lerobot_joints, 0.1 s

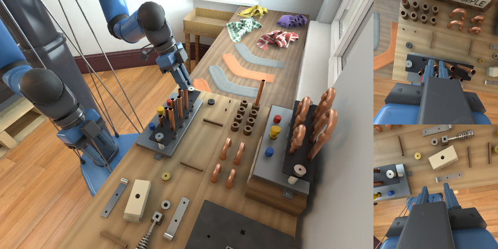R joints 16 -17 131 6 -93 -15, 387 -281 148, 38 0 -93, 0 -100 0, 40. L joints -30 4 116 -13 -98 26, 481 35 183, 42 0 -91, 0 -100 0, 14. Torso joints 793. Base. Camera 736 -473 628, -30 59 -75, 91 42 -3
{"right_j1.pos": 16.4, "right_j2.pos": -17.4, "right_j3.pos": 131.4, "right_j4.pos": 6.2, "right_j5.pos": -92.6, "right_j6.pos": -15.0, "right_grip.pos": 43, "left_j1.pos": -30.5, "left_j2.pos": 4.1, "left_j3.pos": 116.1, "left_j4.pos": -12.5, "left_j5.pos": -98.3, "left_j6.pos": 26.5, "left_grip.pos": 15, "t1.pos": 792.7, "forward.pos": 0.0, "left.pos": 0.0, "turn_left.pos": 0.0}

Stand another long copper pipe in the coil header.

{"right_j1.pos": 16.4, "right_j2.pos": -17.3, "right_j3.pos": 131.4, "right_j4.pos": 6.2, "right_j5.pos": -92.6, "right_j6.pos": -15.0, "right_grip.pos": 43, "left_j1.pos": -30.5, "left_j2.pos": 2.8, "left_j3.pos": 113.4, "left_j4.pos": -12.3, "left_j5.pos": -94.4, "left_j6.pos": 27.4, "left_grip.pos": 0, "t1.pos": 792.7, "forward.pos": 0.0, "left.pos": -0.2, "turn_left.pos": 0.0}
